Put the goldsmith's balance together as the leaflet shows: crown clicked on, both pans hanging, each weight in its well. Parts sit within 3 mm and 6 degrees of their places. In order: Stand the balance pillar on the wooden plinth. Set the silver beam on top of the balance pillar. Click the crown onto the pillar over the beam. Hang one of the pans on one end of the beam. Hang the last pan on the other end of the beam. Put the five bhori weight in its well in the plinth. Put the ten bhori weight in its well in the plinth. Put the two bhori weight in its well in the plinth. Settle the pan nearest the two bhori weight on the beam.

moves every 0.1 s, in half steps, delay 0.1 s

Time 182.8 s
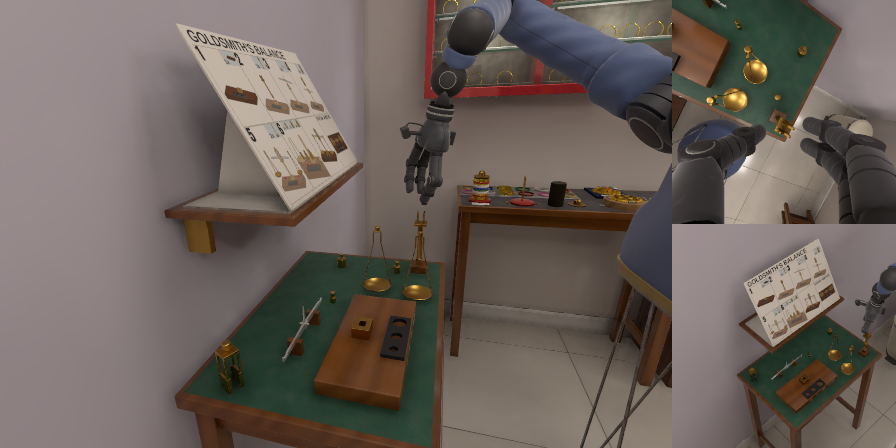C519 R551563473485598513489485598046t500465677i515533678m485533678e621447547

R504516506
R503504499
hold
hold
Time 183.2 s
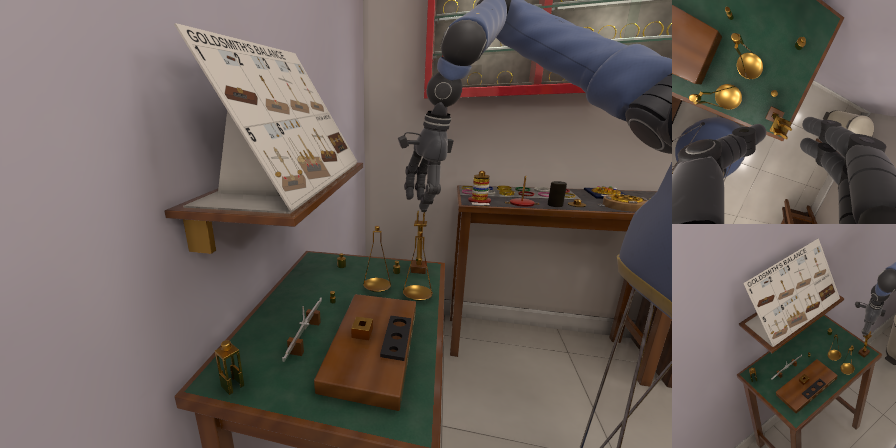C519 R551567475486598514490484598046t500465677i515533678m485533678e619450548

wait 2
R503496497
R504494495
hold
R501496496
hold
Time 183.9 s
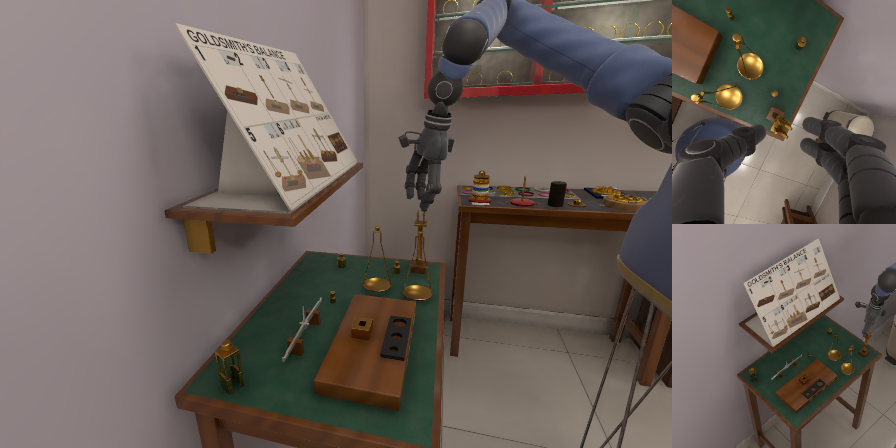C519 R551566475486598514490484598046t500465677i515533678m485533678e619450548

hold
R505518498500502500500t500505500i500495500m500495500
R505538498500504500500
R502542501t500506500i500495500m500495500
R497536501t500505500i500495500m500495500
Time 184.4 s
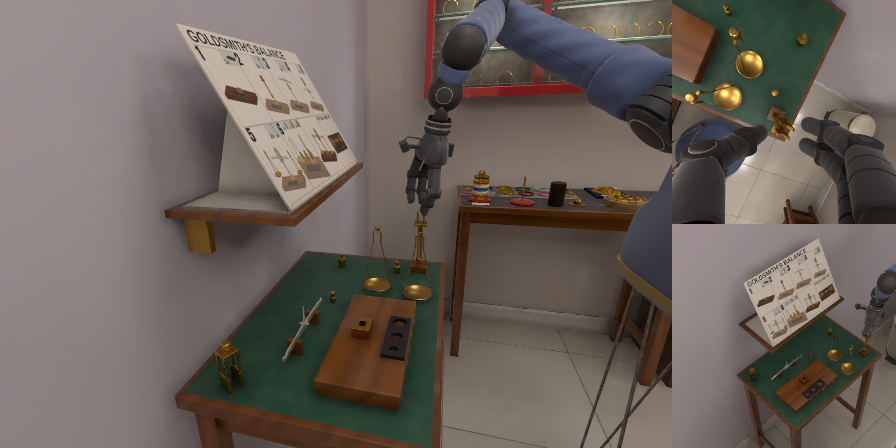C519 R552571475486598514491484598039t500468677i515530678m485530678e617452548

R497528501499500502500t500505500i500495500m500495500e497520509
R500518500t500505500i500495500m500495500
R503508499t500505500i500495500m500495500
Rt500505500i500495500m500495500
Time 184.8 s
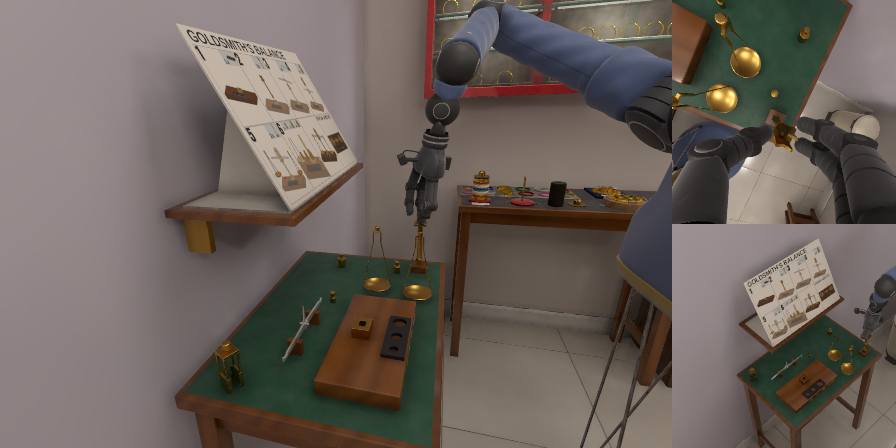C519 R551578476486598514492485598028t500474677i515525678m485525678e614455549

Rt500505500i500495500m500495500
Rt500505500i500495500m500495500
Rt500505500i500495500m500495500
Rt500502500i500495500m500499500
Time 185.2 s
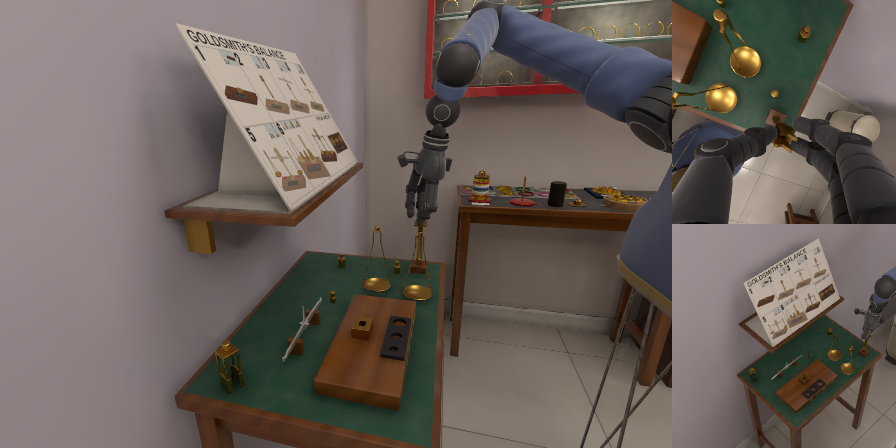C519 R551578476486598514492485598017t500480677i515519678m485520678e614455549

Rt500500499i500495500
Ri500495500m500500499
Ri500495500
Ri500495500
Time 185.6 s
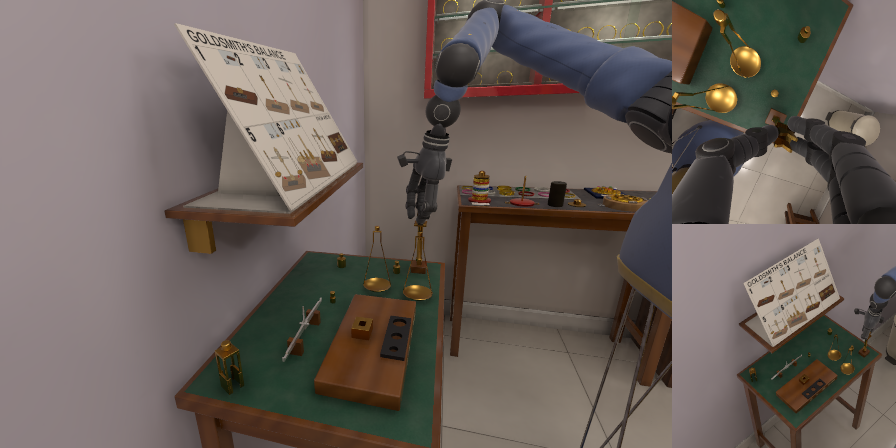C519 R551578476486598514492485598013t500481677i515513678m485520679e614455549

Ri500495500
Rt500504499i500497499m500496499
Rt500508497i500496497m500493498
Rt500506498i500498498m500494498
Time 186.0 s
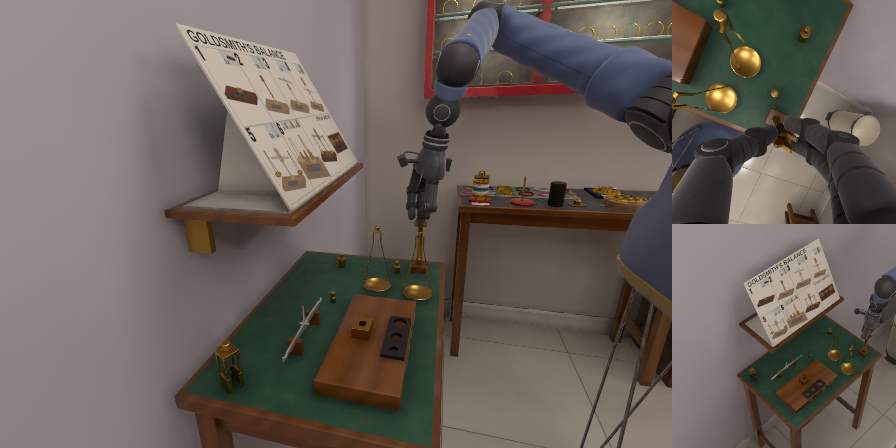C519 R551578476486598514492485598010t500481676i515508678m485520678e614455549

Rt500506498i500498499m500493498
hold
R501492498t500506498i500499500
R501476498m500492497
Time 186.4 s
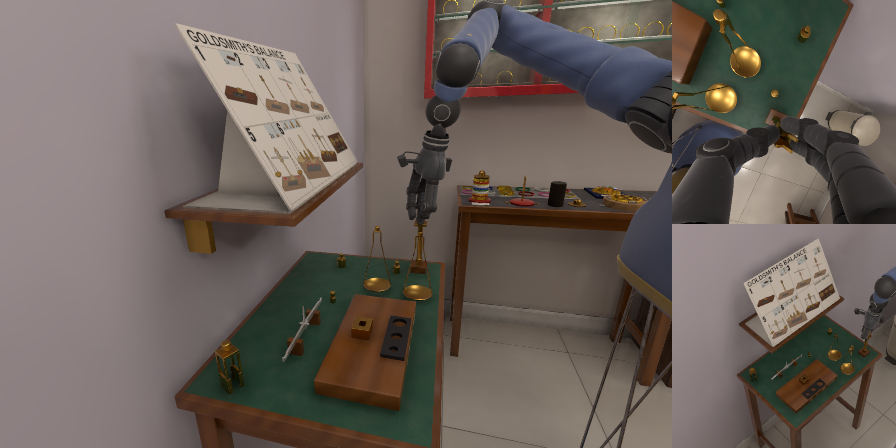C519 R551578476486598514492485598007t500483676i515505676m485519678e614455549

R498456493t500506498i500498499
R486440472m500491497
R469436447501500503500t500508497i500498499m500491497e475454462
R454452425501500504500t500509497i500498499m500490497e448450442
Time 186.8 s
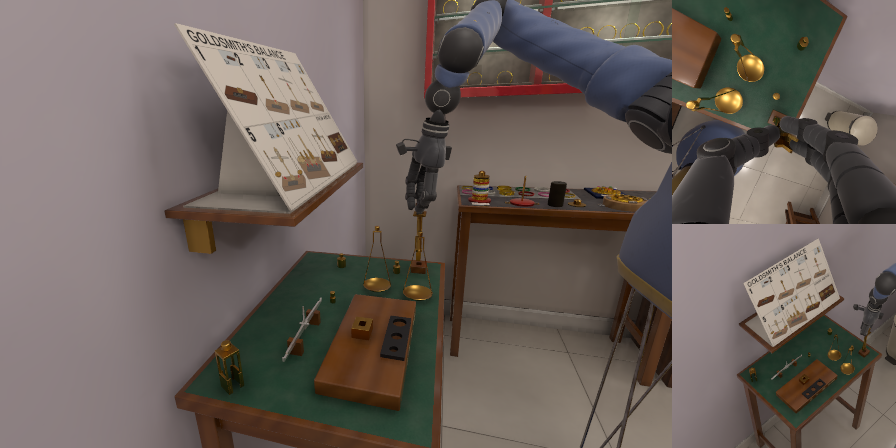C519 R549569472485598514492485598005t500483676i515504675m485519678e615452547

R445472414501500504500t500510496i500497499m500488496e429460436
R444484409t500511495i500496498m500487495e420472430
R443488407499500504500t500511495i500496498m500485494e423478429
R447488408t500512495m500484494e427480429
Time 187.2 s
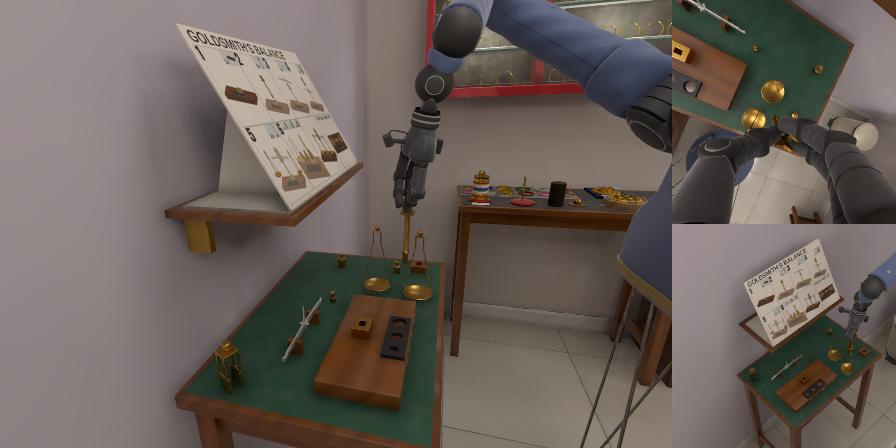C519 R537564454483597515492484598003t500485675i515501674m485519678e600441531

R448484406e430482425
R448484404499498502500e432486422
R448484404e438488422
R450484405500500500500e441490420
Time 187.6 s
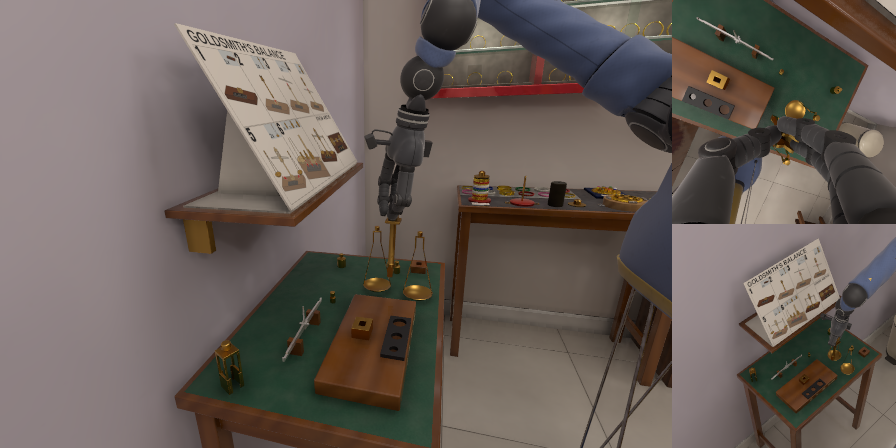C519 R526561433482597515492484598002t500485675i515501674m485519678e584436513

R453484403499500497500e442496417
R453488403499500497500e444498417
R453492403499500497500e446502416
R457500409
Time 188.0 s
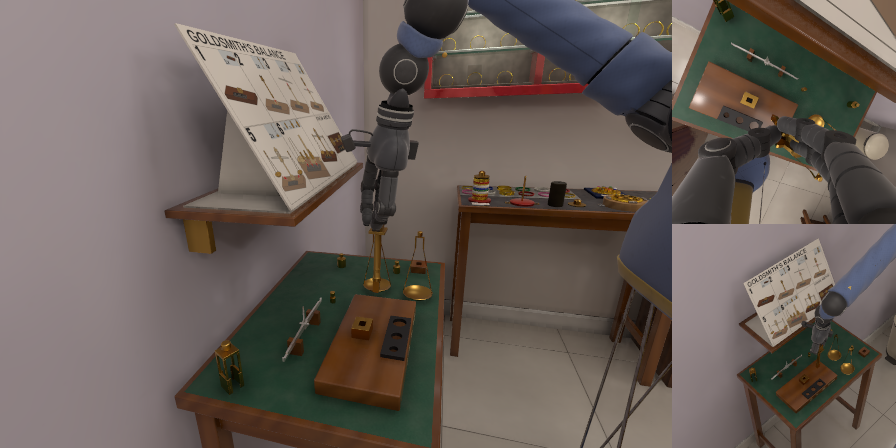C519 R515559412484598515492484598002t500485675i515501674m485519678e572433493

R462512419499498497500
R473520442
R484524465
R496514486
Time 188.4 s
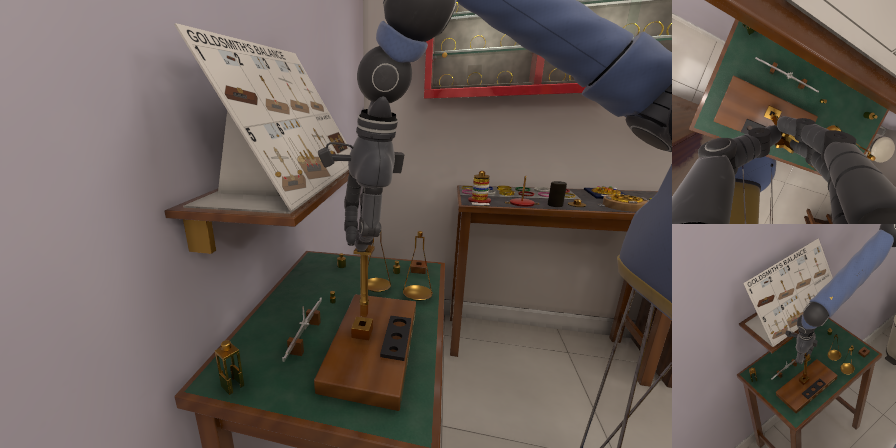C519 R508563397487598514491484598002t500485675i515501674m485519678e562436477

hold
hold
R501496496
hold
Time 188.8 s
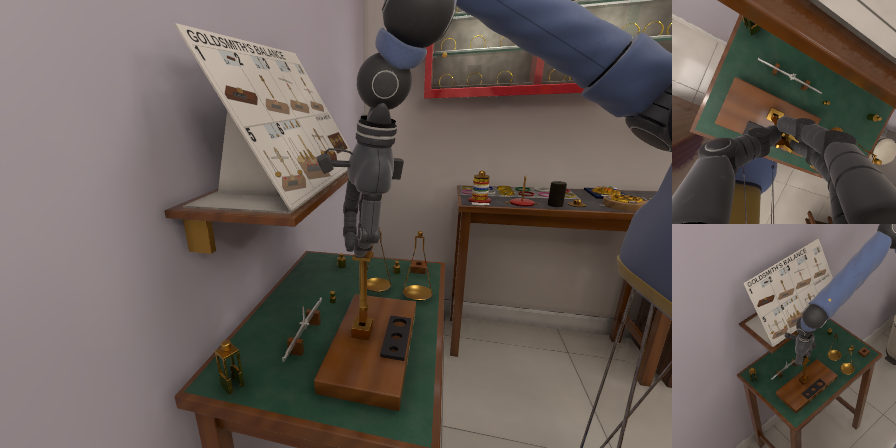C519 R507564396486598514491485598002t500485675i515501674m485519678e560437476

hold
R499498497503500499500
R497500497505498498500
R498502495505498498500
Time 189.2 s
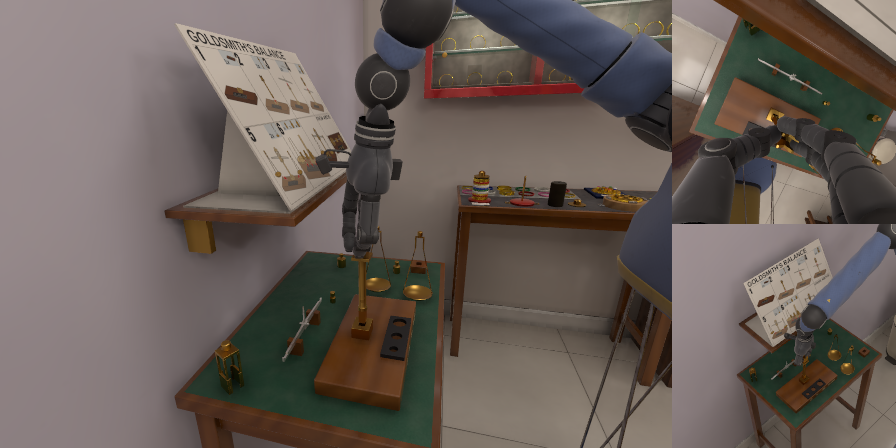C519 R507564396487598515490484598002t500485675i515501674m485519678e560437475

R501502496
R503500499
hold
hold
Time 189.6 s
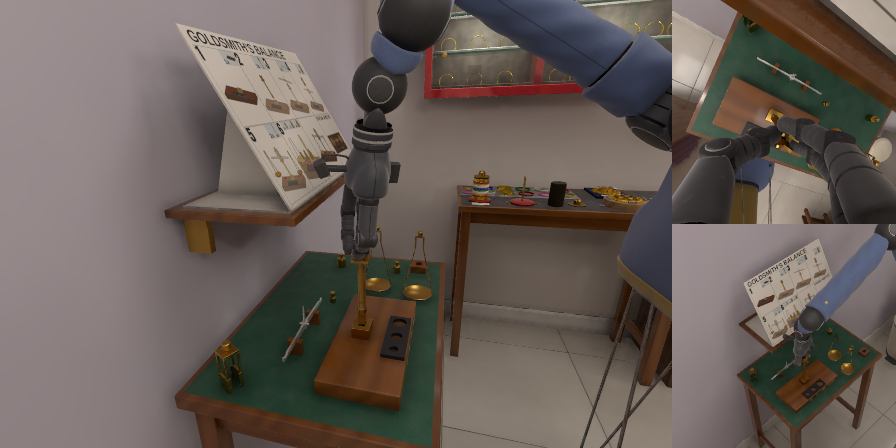C519 R506565396487598516490482598002t500485675i515501674m485519678e559438473

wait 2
Rt500511496i500498500m500483494
R503500499
R503504499
R503506497
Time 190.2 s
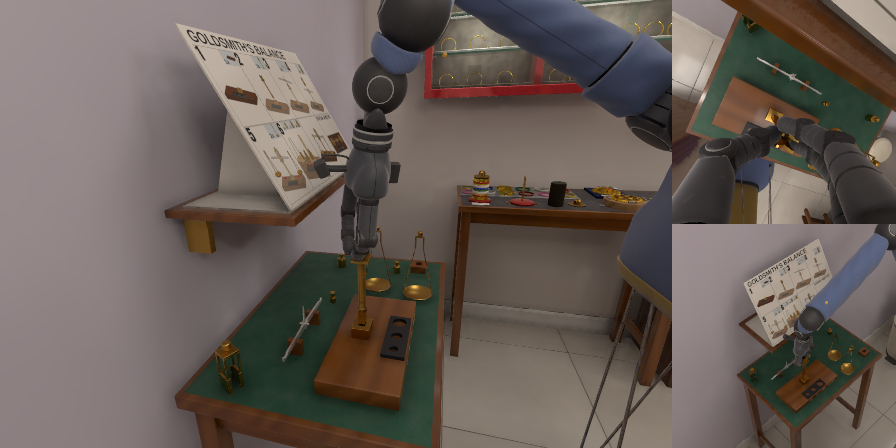C519 R507566396487598516490482598002t500485676i515500674m485519678e559438473

R501506496
R501496498
hold
hold
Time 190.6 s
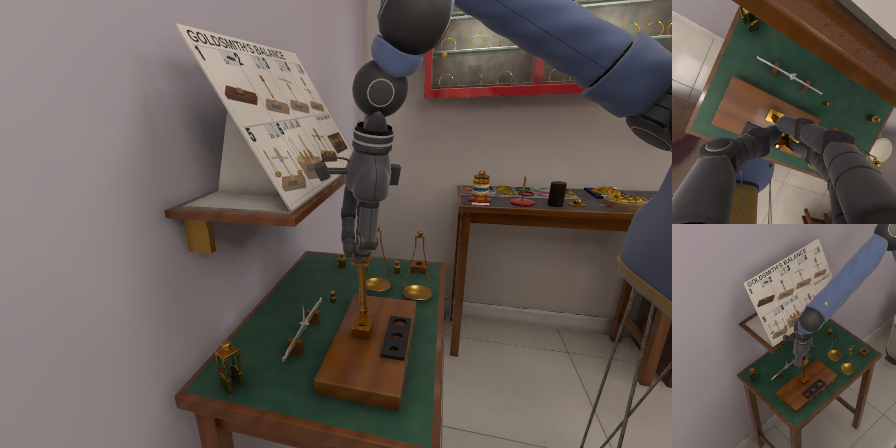C519 R507566396487598517490482598002t500485676i515500674m485519678e558438472

Rt500512495i500498499m500482493
hold
hold
R503490497
R503484497
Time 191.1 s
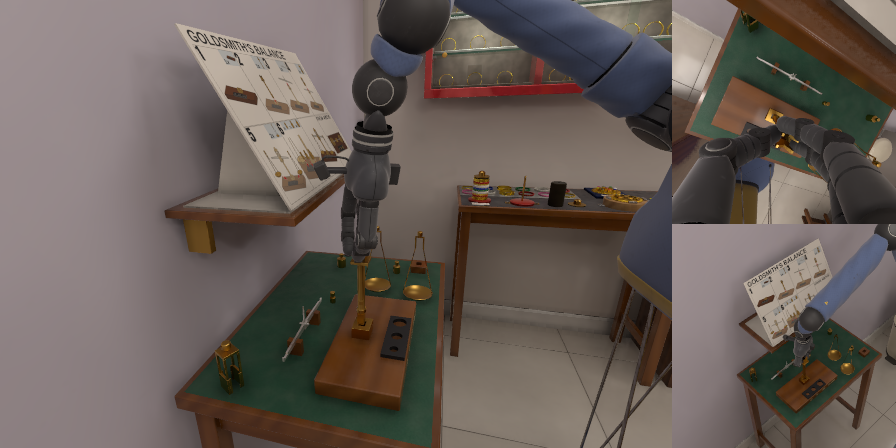C519 R507566396487598516490482598002t500485676i515500674m485519678e558438473

R503484497
hold
R501496498
hold
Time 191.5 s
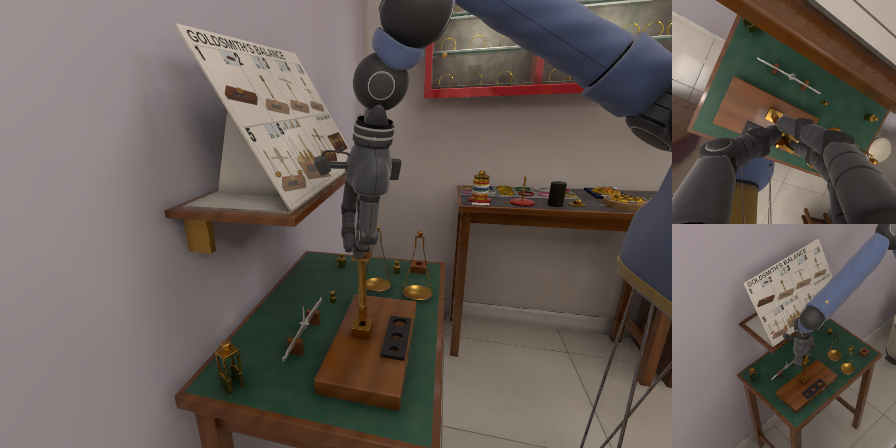C519 R507564396487598516490482598002t500485676i515500674m485519678e559437473

hold
hold
R503498497500498500500
R503500497498498499500
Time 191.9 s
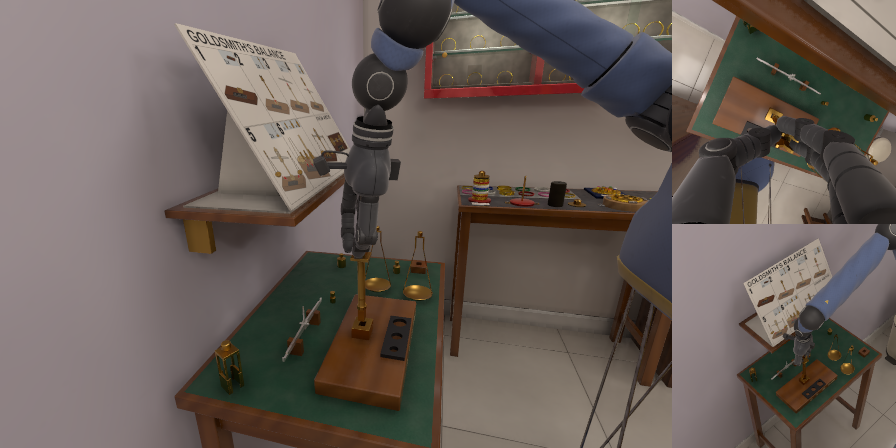C519 R507564396487598516489482598002t500485676i515500674m485519678e559437473

R503500499498498499500
R503500499
hold
hold
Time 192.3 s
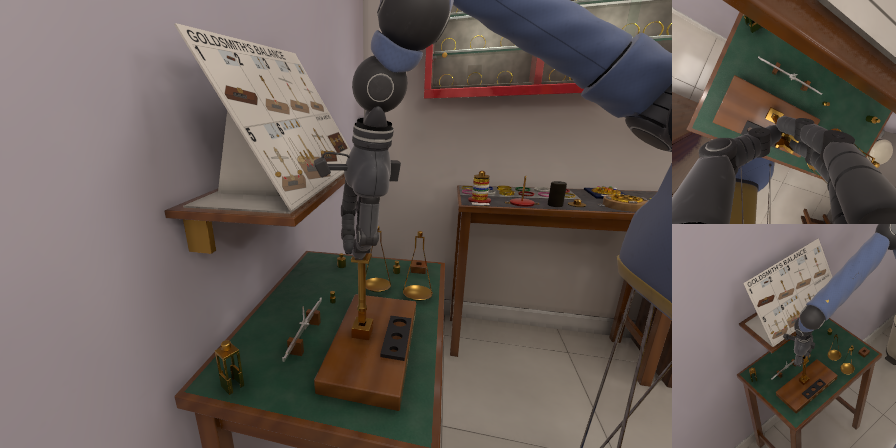C519 R507565396487598515488483598002t500485676i515500674m485519678e559438474

hold
R501498498
R501500498499500502500
R501502498
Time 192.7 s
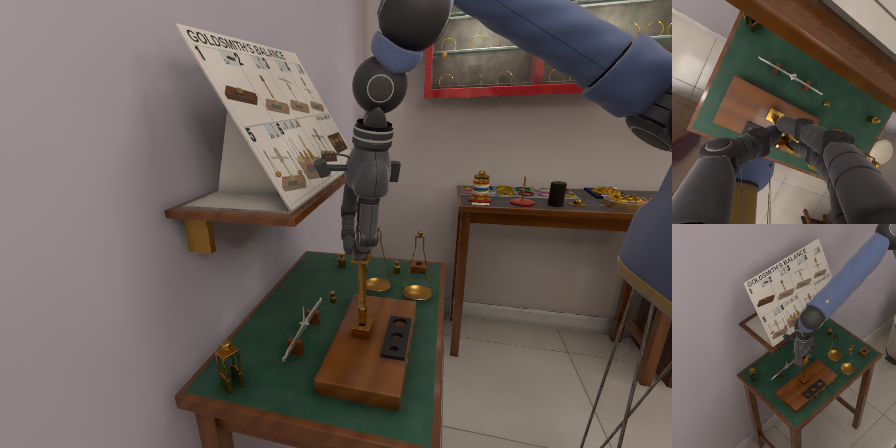C519 R507565396487598515488483598002t500485676i515500674m485519678e559438474

R503504497
R503506497
R501508496
R501508496
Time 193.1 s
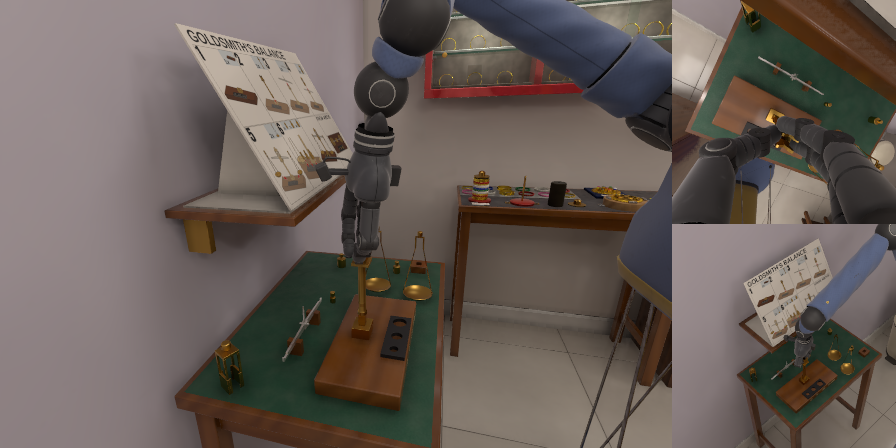C519 R507567396487598515488484598002t500485676i515500674m485519678e558439474

R501508498
R503508499
R503508499
R501506496
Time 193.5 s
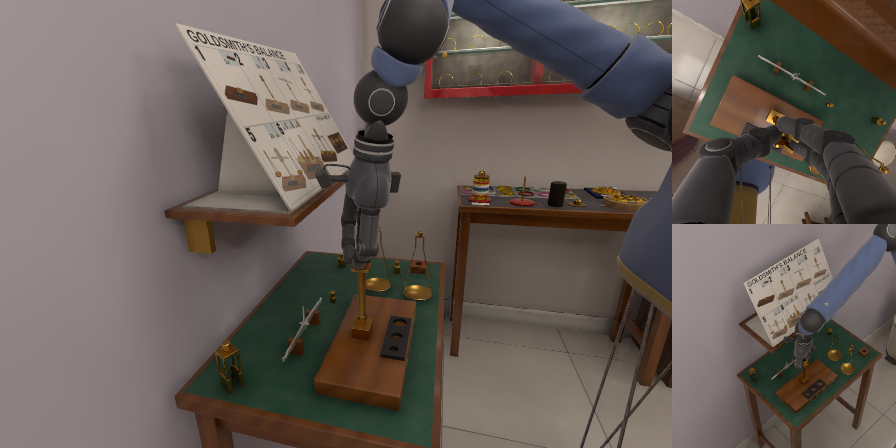C519 R507570396487598515488484598002t500485676i515500674m485519678e557441474

R501506496
R503504499
R503500499
hold
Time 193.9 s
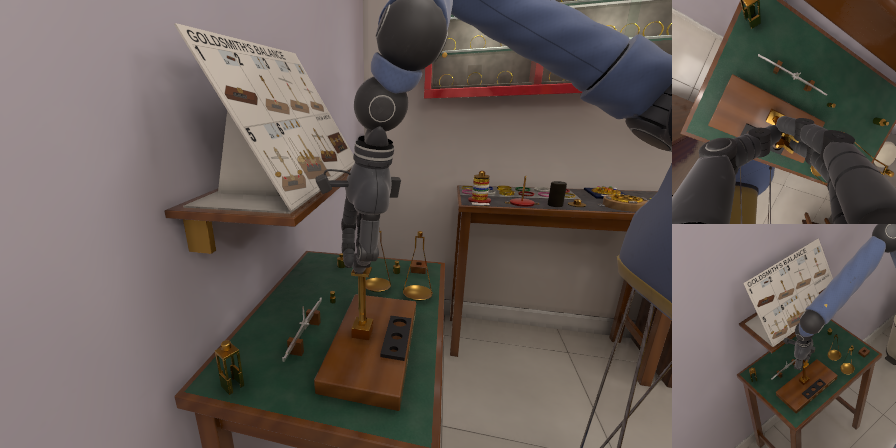C519 R507572396487598515488484598002t500485676i515500674m485519678e556442474

hold
R501498496t500507497m500488495
Rt500502499i500499500m500497499
Rt500499500i500501500m500501500
R503498499t500498500i500503500m500502500
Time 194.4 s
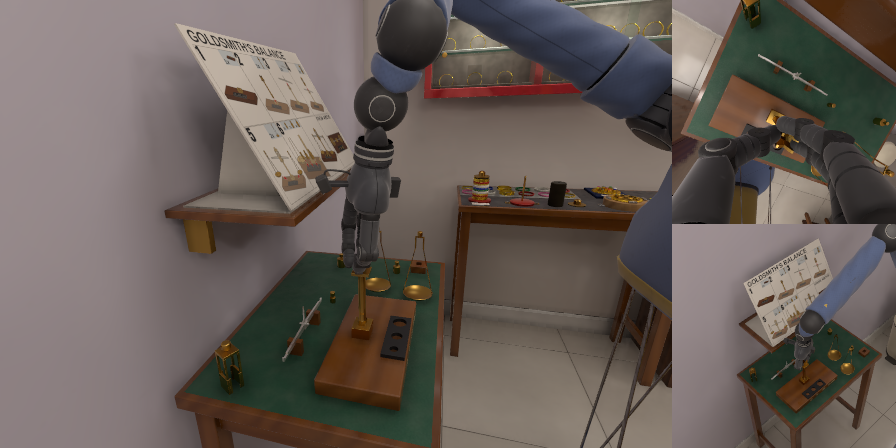C519 R507572396487598515488484598003t500484676i515500675m485520678e556442474

Rt500496500i500504500m500503500
Rt500494500i500509501m500505500
Rt500493500i500518502m500505499
Rt500496501i500516503
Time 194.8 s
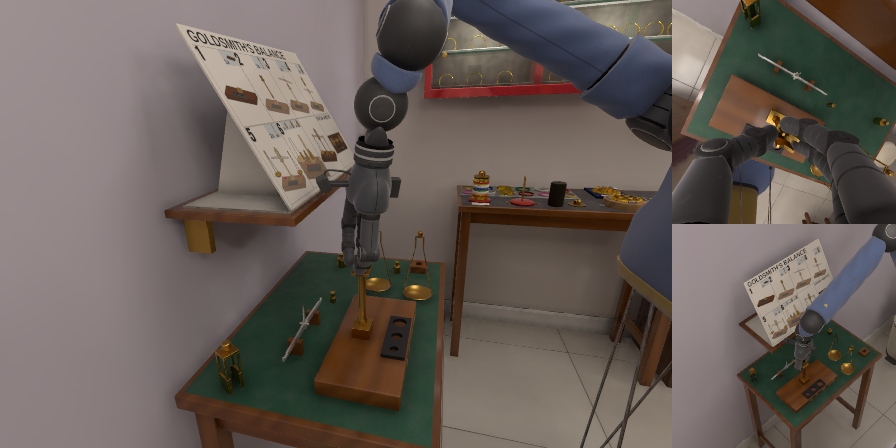C519 R507572396487598515488484598013t500480676i515506675m485524678e556442474

Rm500499500
Ri500505501m500496500
Ri500503501
Rm500497500
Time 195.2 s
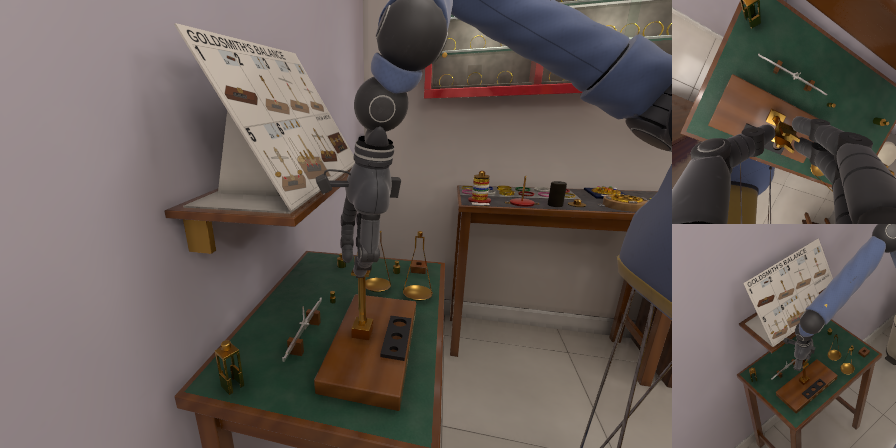C519 R507572396487598515488484598023t500477677i515520677m485524678e556442474

hold
hold
R501494496
R504480495
R504466493501500503500
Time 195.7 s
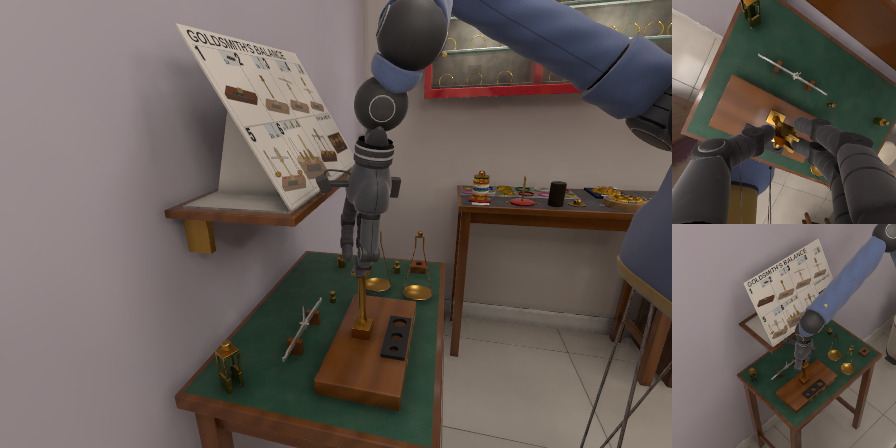C519 R507571396487598515488484598022t500477677i515521678m485522678e557442474

R501460492504500506500
R495464490511496512500e513462462
R489478490515494518500e516448434
R484492492520494522500e516448417
